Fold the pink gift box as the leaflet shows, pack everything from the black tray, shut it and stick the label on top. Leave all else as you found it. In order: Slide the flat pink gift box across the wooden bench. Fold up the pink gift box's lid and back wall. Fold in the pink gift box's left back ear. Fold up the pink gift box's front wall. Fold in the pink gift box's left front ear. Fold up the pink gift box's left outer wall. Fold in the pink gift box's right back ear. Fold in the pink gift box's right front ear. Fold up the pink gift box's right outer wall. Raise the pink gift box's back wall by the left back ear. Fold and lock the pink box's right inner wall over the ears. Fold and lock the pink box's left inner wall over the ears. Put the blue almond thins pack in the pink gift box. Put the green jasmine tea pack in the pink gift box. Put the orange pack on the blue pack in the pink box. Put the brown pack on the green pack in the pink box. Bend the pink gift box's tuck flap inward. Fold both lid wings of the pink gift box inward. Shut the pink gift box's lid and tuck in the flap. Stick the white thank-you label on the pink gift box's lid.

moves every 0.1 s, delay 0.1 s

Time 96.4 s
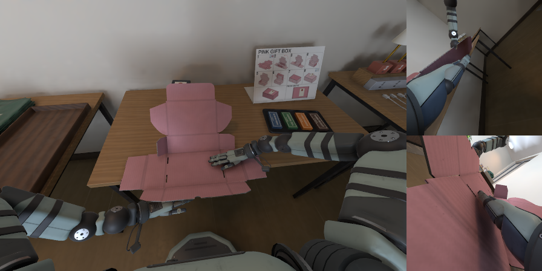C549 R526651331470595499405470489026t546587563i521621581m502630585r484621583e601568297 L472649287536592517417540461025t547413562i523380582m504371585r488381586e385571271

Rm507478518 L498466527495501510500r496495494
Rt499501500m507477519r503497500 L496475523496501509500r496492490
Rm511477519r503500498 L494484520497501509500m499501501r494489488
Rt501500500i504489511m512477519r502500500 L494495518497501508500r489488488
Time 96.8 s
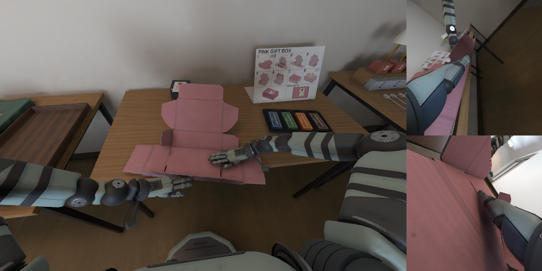C549 R526651331470596499405470491025t546587563i520621581m497629585r485621581e601568296 L469639296523597510411524462024t547413562i523380582m505372586r493387590e394546272

Rt501500500i504490510m513477519 L494504516497501506500m499499499r488490490
Ri505490510r500501500 L495508515498500504500m500500501r487491490
Rt501500500m514476519r500500502 L496510514499499503500m500499499r487494492
Rt499500500i505490510m514476519r499500502 L498508510r486496494
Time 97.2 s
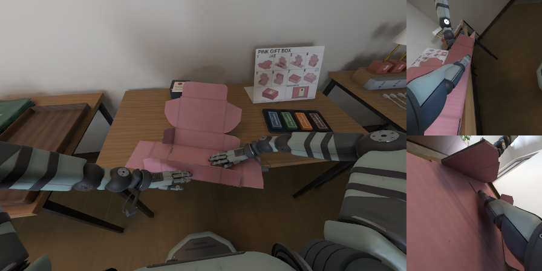C549 R526651331471596499405471491025t547587563i521621581m498630584r486622580e601568296 L467641301514599506408515465024t547413562i523380582m504372586r491376579e400540275

Rt501500500i505490510m515476519 Lr487498496
Rt498501500i505490510m513475519 L499497498500498499500r489501500
Rt496502500i505490509m513475519 L499491490500498498500r490502501
Rt497501500m514475519 L495489482501500496500r492503503
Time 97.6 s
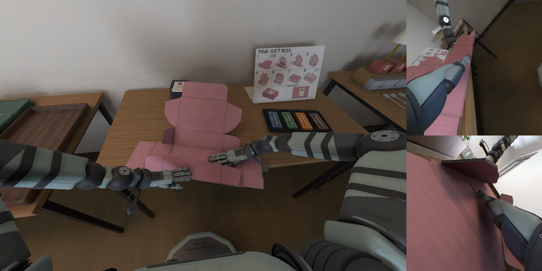C549 R526651331471596499405471491025t547587562i522621581m500629585r486623581e601568296 L466641302515599506408516464025t547413562i523380582m504371585r483373575e400541276

Ri505490509m514475519 L488491476502503494500r494503503
Rt501499500i505489509m515475519r499499501 L482495474502506493500r495503504
Rt502499500 L478499474501508493500
Rm514474518 L474505476501509495500r499502502
